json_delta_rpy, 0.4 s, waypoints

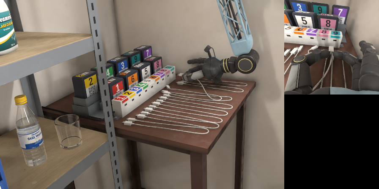R 602 -408 44, 95 -9 -29, -8 -100 4, 8, tips 0 -18 159, 30 94 177, 0 13 161, -30 94 177. Base. Camera 191 823 484, 43 -82 -37, -90 -43 -9

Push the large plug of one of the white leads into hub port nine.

{"arm": {"position": {"x": 23.5, "y": -15.8, "z": -2.0}, "rotation": {"roll": -0.1, "pitch": -1.8, "yaw": 0.9}, "grip": 0.00, "thumb": {"thumb_x": 0.0, "thumb_y": 11.0, "thumb_z": -7.5}, "index": {"index_x": 0.0, "index_y": 1.0, "index_z": -1.0}, "middle": {"middle_x": 0.0, "middle_y": -16.0, "middle_z": -10.0}, "ring": {"ring_x": 0.0, "ring_y": 1.0, "ring_z": -1.0}}, "base": {"forward": 0.4, "left": 0.0, "turn_left": 0.0}}
